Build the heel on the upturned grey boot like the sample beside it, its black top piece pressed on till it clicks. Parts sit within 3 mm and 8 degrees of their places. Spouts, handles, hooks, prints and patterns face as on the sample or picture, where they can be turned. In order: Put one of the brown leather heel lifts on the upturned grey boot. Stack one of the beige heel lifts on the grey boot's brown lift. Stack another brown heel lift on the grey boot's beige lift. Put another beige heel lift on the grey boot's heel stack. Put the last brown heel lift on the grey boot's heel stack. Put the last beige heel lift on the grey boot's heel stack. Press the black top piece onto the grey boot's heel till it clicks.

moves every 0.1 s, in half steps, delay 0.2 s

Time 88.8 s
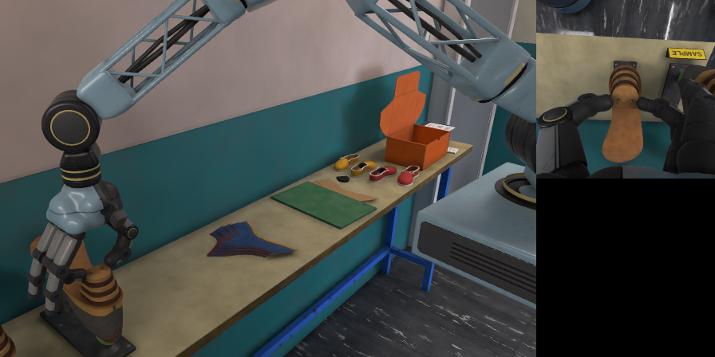C523 R422618425499600499434499425035t500468658i530594676m500527660r470595677e517487447

R505472507t500498500i500502499m500503500r500502499
R516472522t500497500i500516492m500505500r500516491
R527478539i500520489r500519489
R542482562r500519488
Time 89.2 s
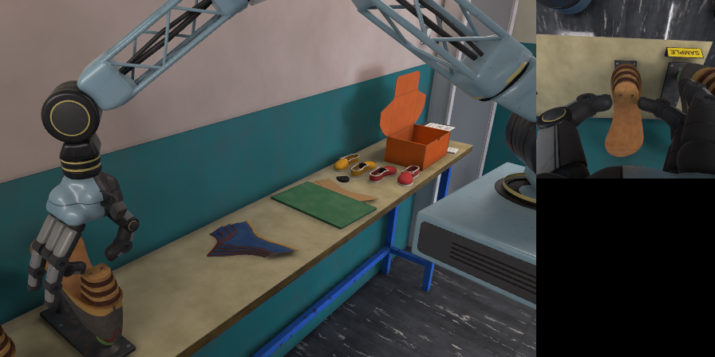C523 R422614426499600499433498426039t500467658i530595675m500529660r470595676e519485447

R555484579500498500500i500516489r500516489
R562488588498496500500r500512491
R564492590498492498500i500509493r500508493
R564494592500490498500i500505496
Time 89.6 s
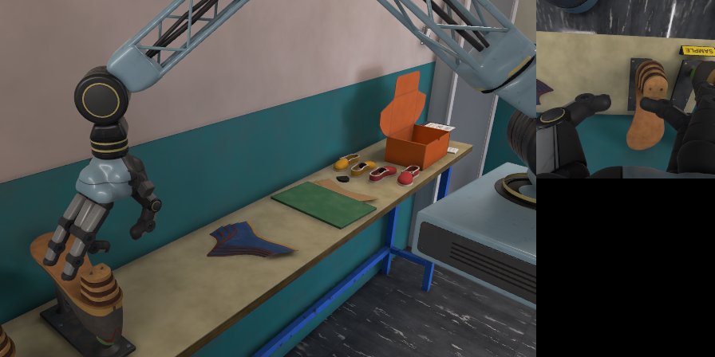C523 R431611440498600499434498425044t500465658i530618663m500533660r470619662e526478454

R566496594500488498500r500503497
R566498592500488498500
R566500592500486498500r500505496
R564502592500486500500r500505496
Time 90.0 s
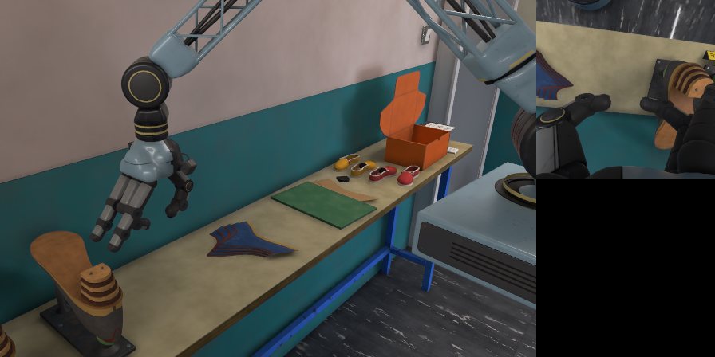C523 R445610459499600498440498420044t500465658i530625657m500533660r470620661e535470465

R566502592500488500500
R566504594500488498500
R564504592500488498500
R564506590500486498500
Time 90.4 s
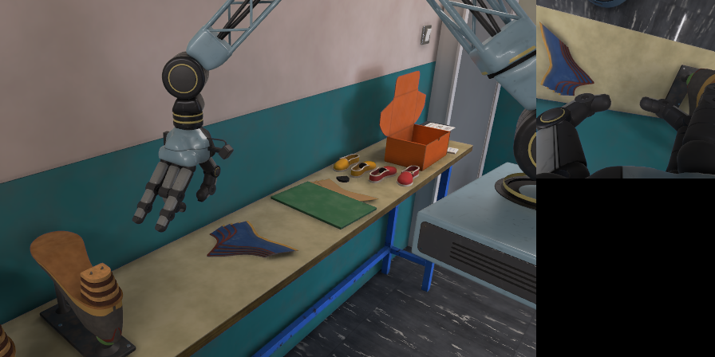C523 R459610479499600498448498415044t500465658i530625657m500533660r470624658e545465475

R564506592500488500500
R566506592500488500500
R566506592500488498500
R564508592500486498500e537496538
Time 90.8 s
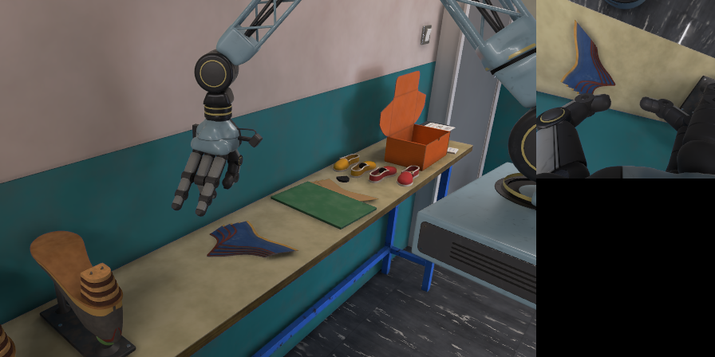C523 R472611499499600498457498410044t500465658i530625657m500533660r470623658e554463486

R564508592500486500500e537498538
R564508590500488500500e540502542
R566510590500488498500
R564512590500488498500
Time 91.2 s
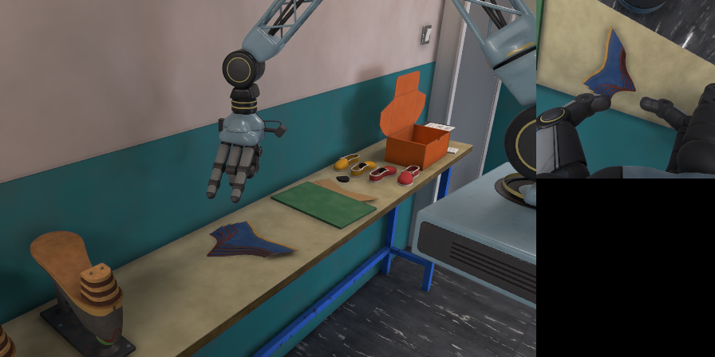C523 R485613518499600498466498406044t500465658i530625657m500533660r470623658e563462495

R564512592500488500500
R564510592502488500500
R566512592502486500500
R564514590500486500500
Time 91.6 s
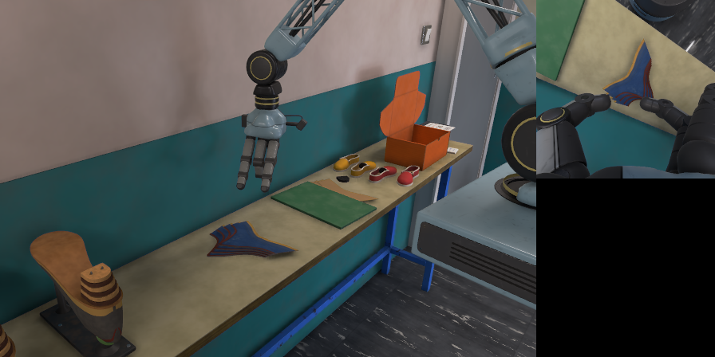C523 R499615538499600498475498403044t500465658i530625657m500533660r470623658e572464505

R564514590500488500500
R564514592500488500500
R564516590500488498500
R564518592502488498500
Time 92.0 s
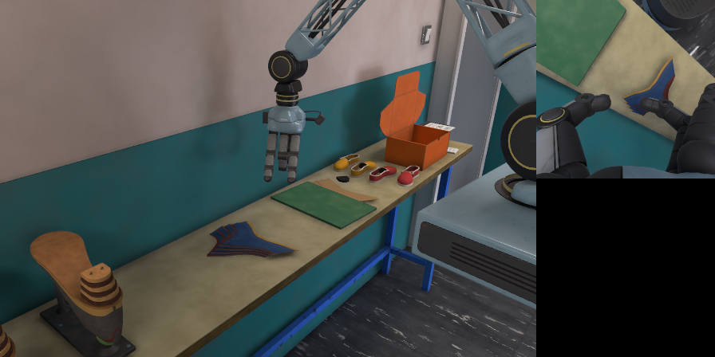C523 R512618557499600498484498401044t500465658i530625657m500533660r470623658e581467515

R564518590502488500500
R564518590500486500500
R564520590500486500500
R564522590500488500500
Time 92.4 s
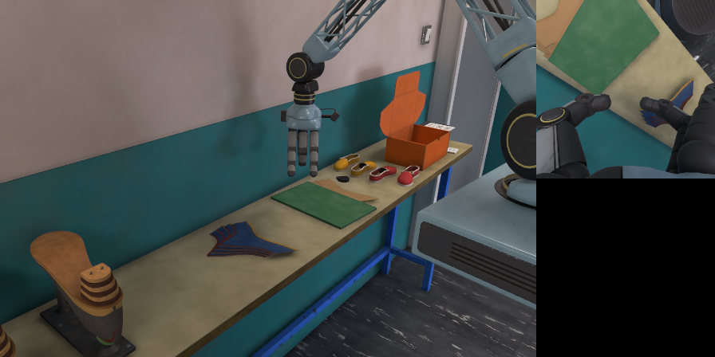C523 R525622577500600498494498400044t500465658i530625657m500533660r470623658e590473524

R562522588502488500500
R562524588502488500500
R562526588502488498500
R562528590502488498500
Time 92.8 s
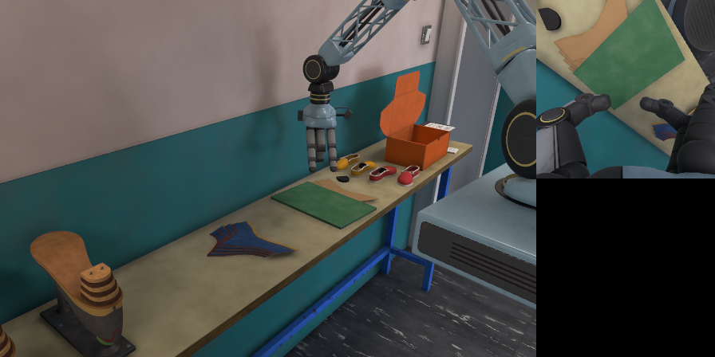C523 R539626596500600498504498400044t500465658i530625657m500533660r470623658e599481534

R562530588500486500500
R562534586500486500500
R560538586502488500500
R557544584502490500500
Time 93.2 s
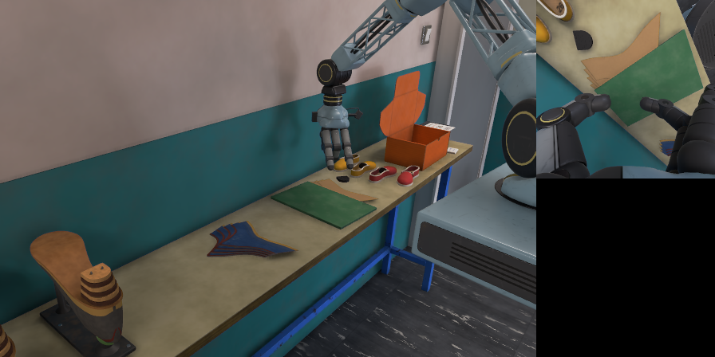C523 R552632615500600497514497401044t500465658i530625657m500533660r470623658e607492543

R557548582502492500500
R550554571502494500500
R541558558
R526556541
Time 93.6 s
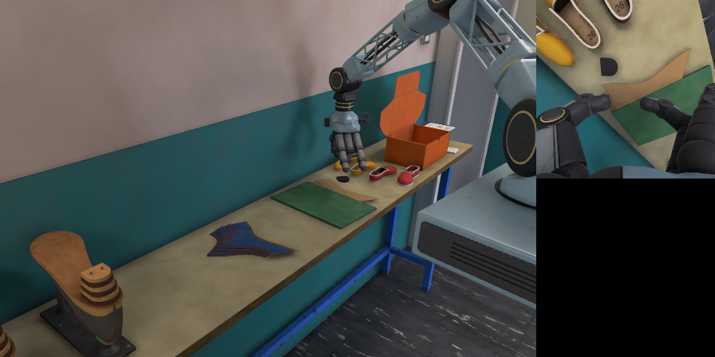C523 R564642633500600497521497402044t500465658i530625657m500533660r470623658e613506552

R516550524
R507536511
R502524502
hold
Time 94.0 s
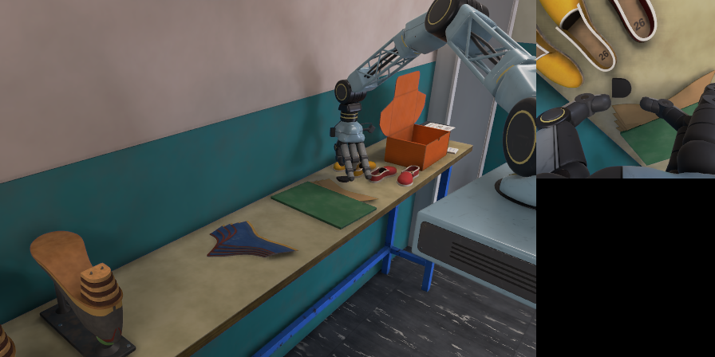C523 R569653640500600497522497402044t500465658i530625657m500533660r470623658e615519557

hold
R498498500
hold
hold
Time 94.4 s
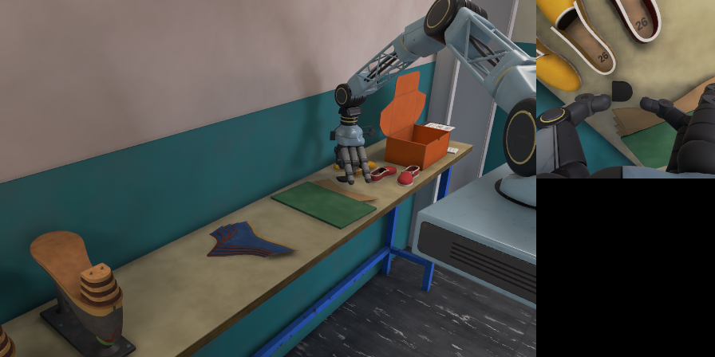C523 R569655641500600498522498402044t500465658i530625657m500533660r470623658e615521558

hold
R500506502501494492500
R498516504503486484500
R494526503504484482500
R498528502503488484500
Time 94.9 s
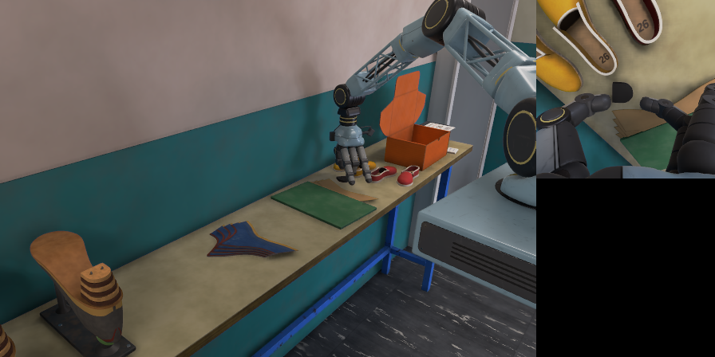C523 R569656641504600499524498403044t500465658i530625657m500533660r470623658e613522558

R500526502503492488500
R498522502
R498514500500498496500
hold
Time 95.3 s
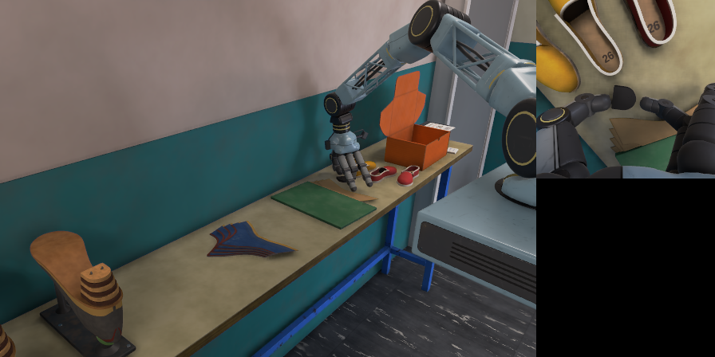C523 R569662642513599502532497405044t500465658i530625657m500533660r470623658e606526558

R500502500
hold
hold
hold
R500500498t500501500m500497500r500501499
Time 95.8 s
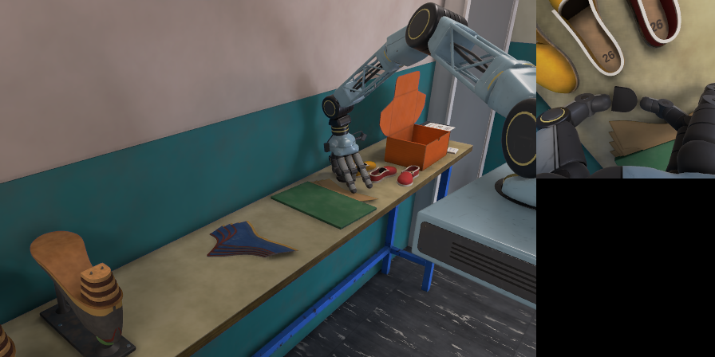C523 R569663642515599502532497405044t500465658i530625657m500533660r470623658e604527559

R500502498t500503500m500495500
hold
Rt500506500m500495500r500502498
Rt500506500m500495500
Rm500495500
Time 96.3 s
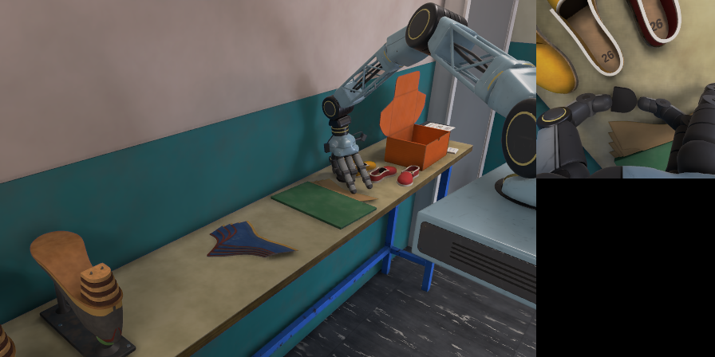C523 R569664641515599502532497405038t500467658i530625657m500528660r470623659e604527559

Rt500500499m500499499
Rt500502498i500498502m500495497r500500499
Ri500496504r500498502
Ri500494505m500495498r500497502
Rt500503499i500494505m500495499r500498501
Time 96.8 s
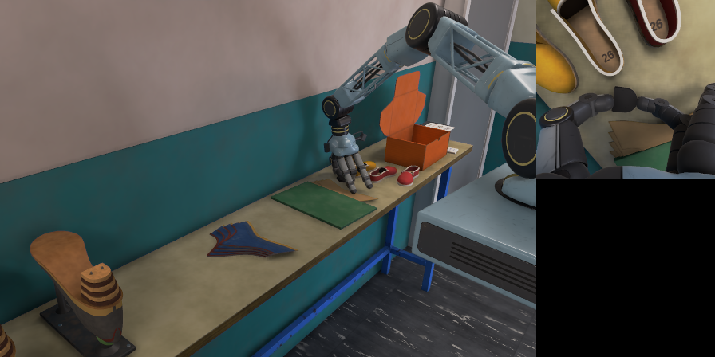C523 R569664641515599502532497405033t500470658i530624657m500526660r470622660e604527559

Rt500504499i500495504m500494499r500498502
Rt500504498i500493505m500493498r500499501
Rt500505498i500493505r500499501
Ri500493505r500497502
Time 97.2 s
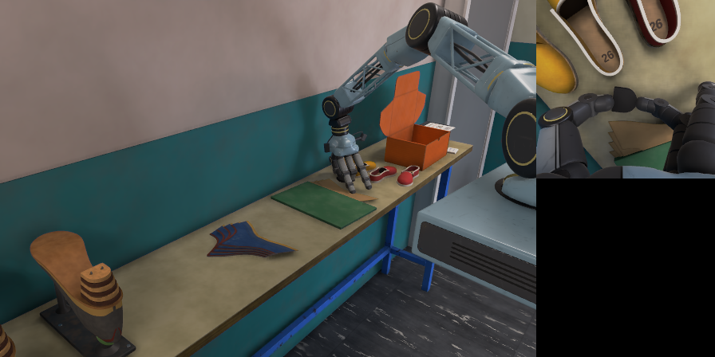C523 R569663641515599501532497405033t500470658i530618663m500526660r470615665e604527559

Ri500494504
hold
Ri500496502m500492497r500496503
R500496500t500506498i500496502m500491497r500494504
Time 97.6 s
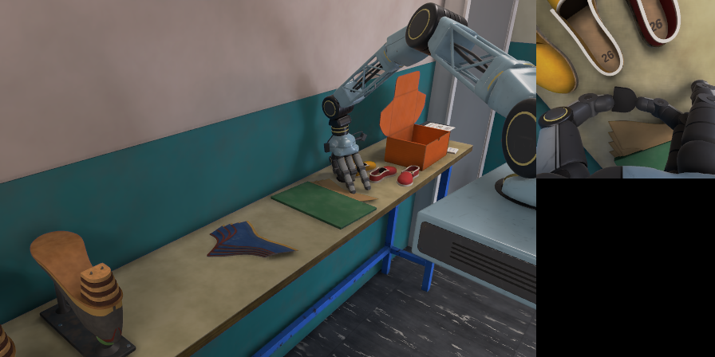C523 R569663641515599501532496405032t500470658i530610668m500525660r470615665e604527559

R500490500i500495503
R500476502t500507497i500493504m500490496r500494504
R500464500i500493504r500494504
R500458500r500493504
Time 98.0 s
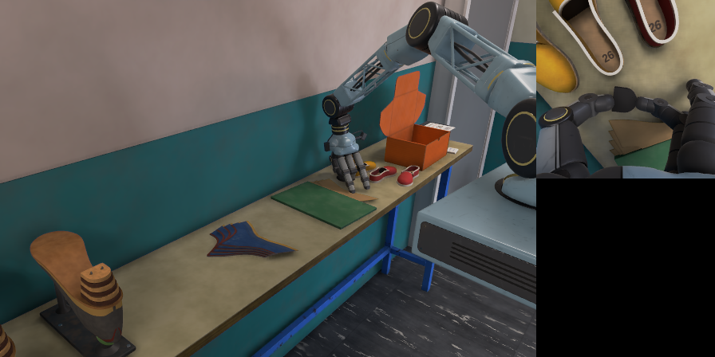C523 R569662641515599501532496405032t500470658i530604672m500525660r470610669e604527558

R500462500i500496502r500495503
R500476500
R500488500i500497501r500496502
hold
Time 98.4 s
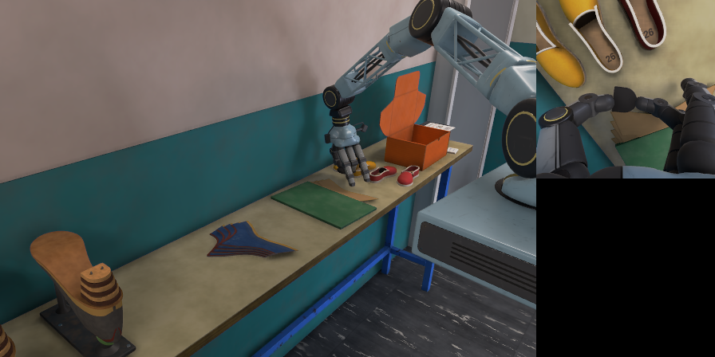C523 R569654641515599502532497405032t500470658i530598675m500525660r470603673e605521557

hold
Ri500499500r500497501
R500494500
R498484500r500497501
R493466491r500497501
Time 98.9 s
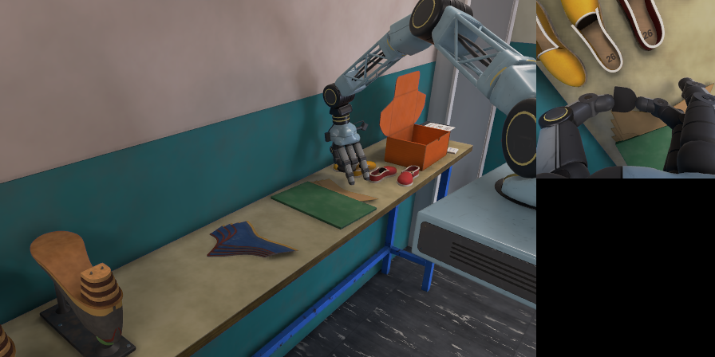C523 R569654641515599502532497405032t500470658i530595676m500525660r470599675e605520557

R486448479
R473434461
R461430442
R451436427500498500500
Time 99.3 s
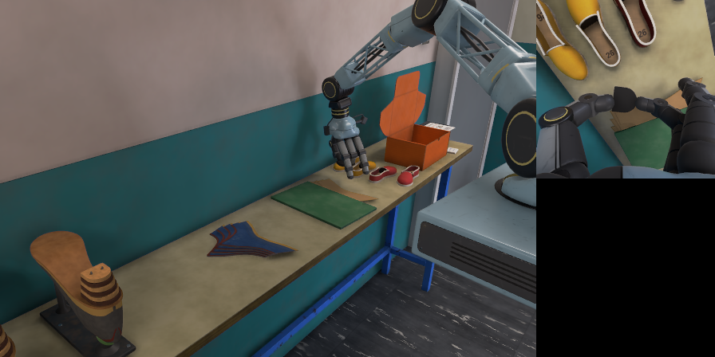C523 R567645639514599502533497405032t500470658i530595676m500525660r470595676e605515555

R445444421500494500500
R441452416500492498500
R442456414498492498500
R438460412498492498500
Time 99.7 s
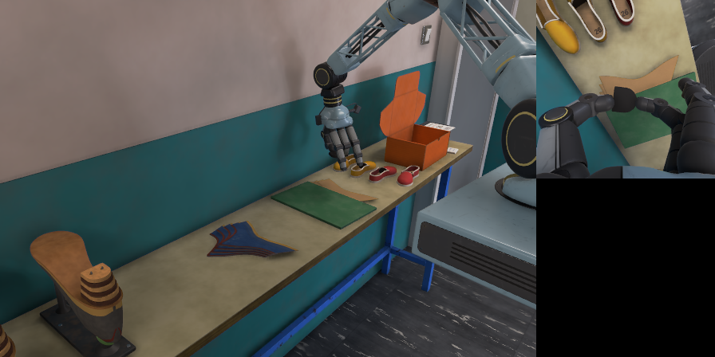C523 R556633623514599503535498406032t500470658i530595676m500525660r470595676e602498547

R440464414500492498500
R438468412500492498500
R438470410498492498500
R438472410498492498500
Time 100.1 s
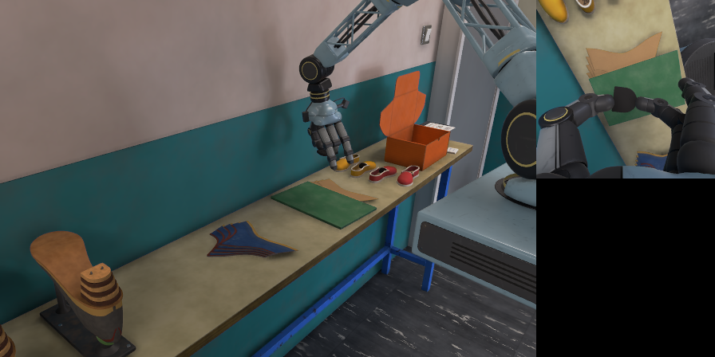C523 R544625605516599505541498409032t500470658i530595676m500525660r470595676e596486537

R438474412500492498500
R438476412500492498500
R438476410498492498500
R438478408498492498500
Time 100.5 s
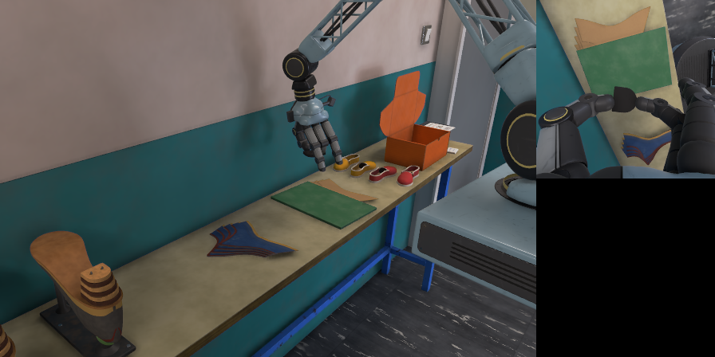C523 R531619586517598507546498411032t500470658i530595676m500525660r470595676e589477528

R436478410500492498500
R438480410500492498500
R438482410500492498500
R438484410500492498500
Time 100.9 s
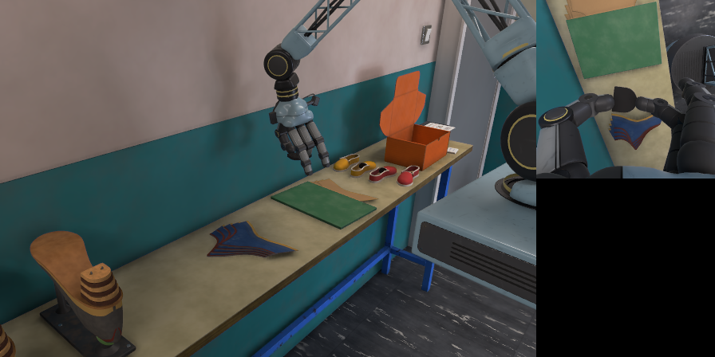C523 R518614566518598508551498414032t500470658i530595676m500525660r470595676e582471519

R436484408500492498500
R436484408500492498500
R436484408500492498500
R438486408500492498500
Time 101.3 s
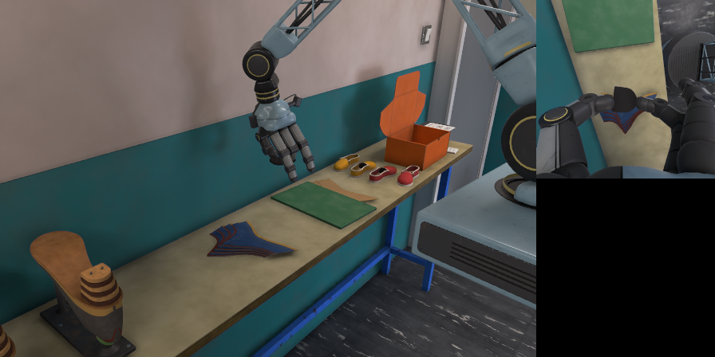C523 R505611547519598510556498417032t500470658i530595676m500525660r470595676e574467511

R436488408500492498500
R436488410500492498500
R436490410500492498500
R436490408500490498500
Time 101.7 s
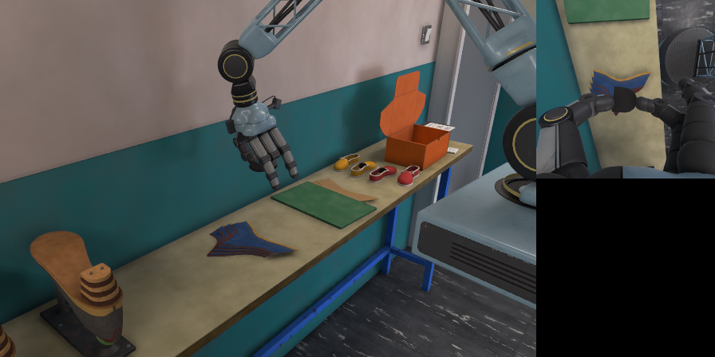C523 R492608527520597512561497421032t500470658i530595676m500525660r470595676e566466503

R438490408502490498500
R438492408502492500500
R436492408500492500500
R436492408500492500500
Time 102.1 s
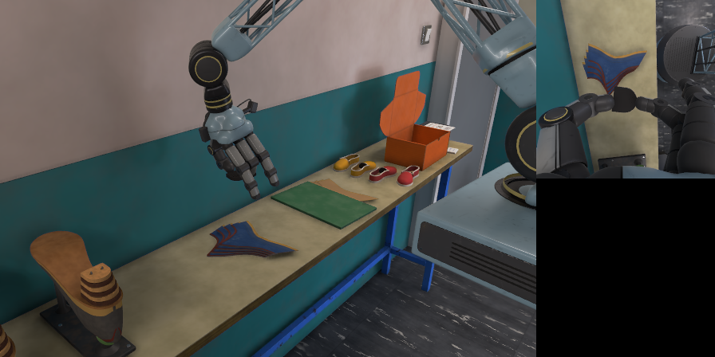C523 R479606508521597514566497425032t500470658i530595676m500525660r470595676e556467496

R436494408502492498500
R436494408502492498500
R436496408500492498500
R438496408500492500500
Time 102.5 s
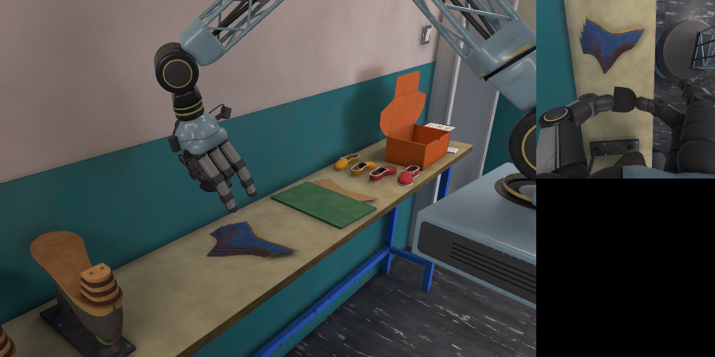C523 R465604488521596516570497429032t500470658i530595676m500525660r470595676e546470488

R438498408502492500500
R436498408502492500500
R436502406502490498500
R436502408502490500500
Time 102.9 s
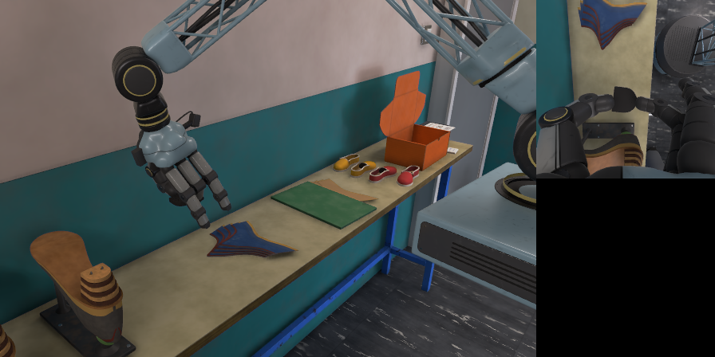C523 R452604468521596518574497433032t500470658i530595676m500525660r470595676e535476479

R436504408502492500500
R438506408502492500500
R438510408502494500500
R440512412500496500500
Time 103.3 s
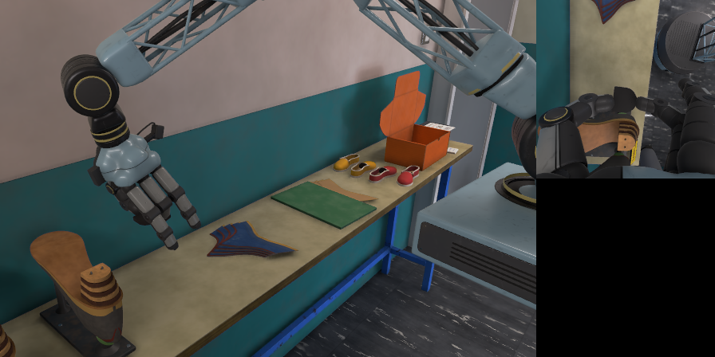C523 R439604449521596521578497438032t500470658i530595676m500525660r470595676e524485468

R445516419
R456522436500498502500
R468526451
R481524470
